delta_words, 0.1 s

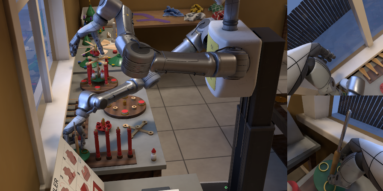R -320 938 1274, 19 91 -36, -89 1 -46, 17, tips 15 28 134, 16 74 136, 7 48 80, -11 44 71. L -251 526 1420, 0 100 0, 100 0 3, 104, tips 9 10 133, 25 -112 135, 6 -113 135, -11 -113 131. Base. Camera 1015, -1 47 89, 100 2 0

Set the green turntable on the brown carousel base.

R right 0 close 7t501503500i500494500m500500500r500500500 L right 0 tipaway 0
